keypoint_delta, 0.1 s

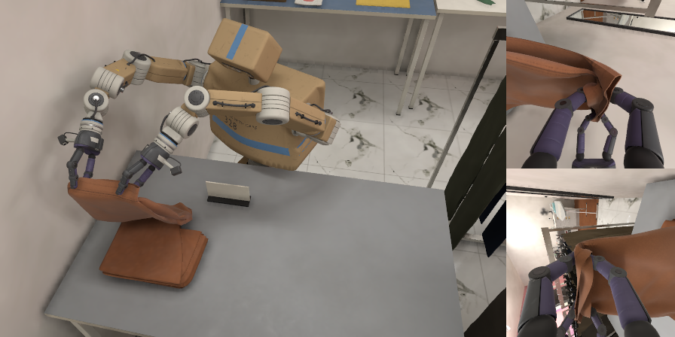R -493 790 669, -11 46 -88, 9 89 45, 1, tips 0 -25 146, 0 -7 142. L -364 790 643, -63 41 -66, -10 -88 -46, 1, tips 0 26 146, 0 8 142. Base. Camera 1177, -3 74 67, 100 4 0

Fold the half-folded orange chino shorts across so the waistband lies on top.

R504504490497495499496488494t500527488i500472477 L505501486497493501496486495t500474490i500528478 B500500500
